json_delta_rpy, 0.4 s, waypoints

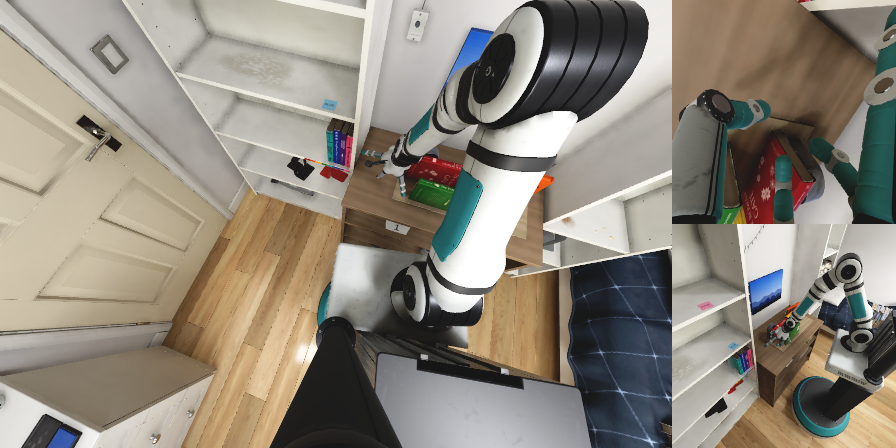R 548 72 169, 41 6 -91, 73 -62 29, 50, tips 0 -33 146, 109 -35 133, 19 27 146, -20 26 146, -113 -37 129. Base. Camera -3 196 905, 36 6 -93, 16 -99 0

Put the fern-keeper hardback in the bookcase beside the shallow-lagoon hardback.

{"arm": {"position": {"x": -27.8, "y": -133.5, "z": 15.7}, "rotation": {"roll": -6.3, "pitch": 18.0, "yaw": 16.4}, "thumb": {"thumb_x": 0.0, "thumb_y": 0.1, "thumb_z": -0.2}, "index": {"index_x": 2.9, "index_y": -1.1, "index_z": -3.0}, "middle": {"middle_x": 0.1, "middle_y": 0.0, "middle_z": -0.1}, "ring": {"ring_x": -0.1, "ring_y": -0.1, "ring_z": -0.1}, "little": {"little_x": 0.1, "little_y": -0.1, "little_z": 0.3}}, "base": {"forward": 0.0, "left": -0.1, "turn_left": 0.0}}
